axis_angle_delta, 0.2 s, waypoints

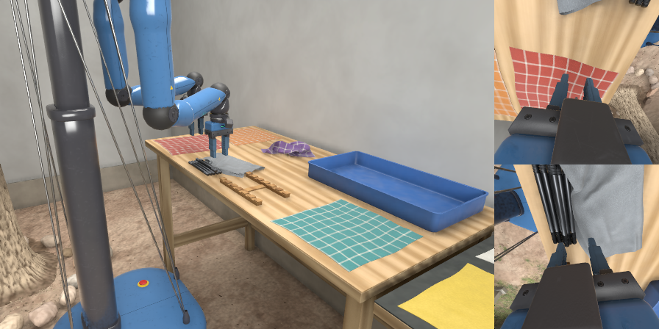R 358 -52 76, -1 1 -100, 100 9 -1, 43. L 398 232 91, 1 1 -100, -100 0 -1, 31. Base. Camera -265 -1200 478, 52 79 -32, 84 -54 1

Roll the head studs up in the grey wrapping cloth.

right position: 1.3 -2.9 0.3; rotation: -0.21 -0.12 0.97 2.0; gripper: 3.9
left position: 0.0 0.0 0.0
base: 0.0 0.0 0.0
